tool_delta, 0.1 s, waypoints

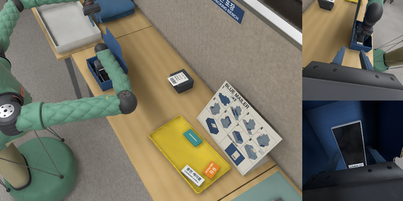R -293 1404 1305, 0 100 0, -86 -1 -51, 83. L -345 1185 1554, 38 62 -69, -87 -2 -50, 44. Base. Camera 1421, 1 79 61, 100 -1 0

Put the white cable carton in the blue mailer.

R500500495500500500500 L501500500500500500500 B500500500
